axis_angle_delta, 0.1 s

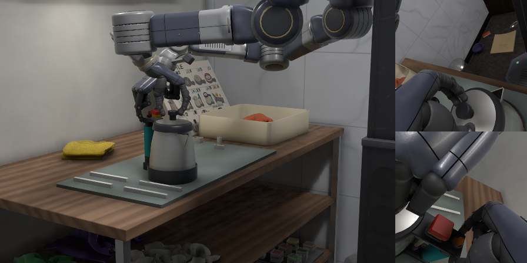R 592 1 167, -1 0 -100, 38 93 0, 20, tips 13 22 124, 15 70 125, 6 45 63, -10 43 56, -22 41 51. L 477 46 201, -1 -1 -100, 61 79 -1, 34, tips 15 -23 125, 24 -71 125, 6 -72 125, -10 -40 66, -21 -39 60. Base. Camera -445 1311 456, 54 -82 -20, -83 -55 -1

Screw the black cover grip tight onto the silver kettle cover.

right position: 0.0 0.0 0.1; rotation: -0.61 0.14 0.78 0.2; gripper: 0.5; thumb: 0.1 2.0 -0.5; index: 0.3 -2.2 -0.7; middle: 0.0 0.0 0.0; ring: 0.0 0.0 0.0; little: 0.0 0.0 0.0
left position: 0.0 0.1 0.0; gripper: 2.6; thumb: 0.0 -0.3 0.0; index: 0.0 0.5 0.0; middle: 0.0 0.5 0.0; ring: 0.0 0.0 0.0; little: 0.0 0.0 0.0
base: 0.0 0.0 0.0
